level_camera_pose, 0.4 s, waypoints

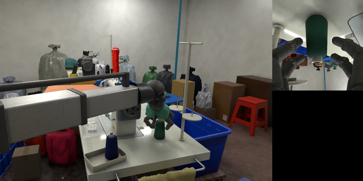R 115 350 827, 19 76 62, -96 0 30, 53, tips 19 -35 147, 18 34 147, -18 34 147, -18 -34 146. Camera 427, 1 24 97, 100 -3 0
R529588457519576562404500530053t500500500i500500500m500500500r500500500

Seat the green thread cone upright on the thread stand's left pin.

R529592457516583553404500530054r500499500
